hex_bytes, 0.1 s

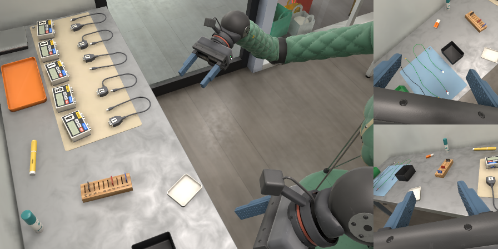R 19 693 709, -61 30 -74, -75 8 65, 71. L 70 520 183, -68 73 7, 42 30 86, 110. Camera 892, 0 79 61, 100 0 0

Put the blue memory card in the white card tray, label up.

80C7C29237707BB832660801800801800800800000
